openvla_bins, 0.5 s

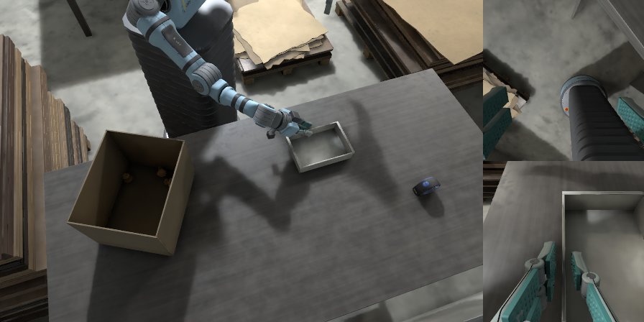R 237 -114 1214, 71 13 70, 29 84 -45, 19. L 333 -575 1208, 1 47 89, -46 79 -41, 120. Camera 1068, -2 -47 -88

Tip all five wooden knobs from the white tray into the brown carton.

91 113 75 128 128 129 124 128 128 128 128 128 128 255
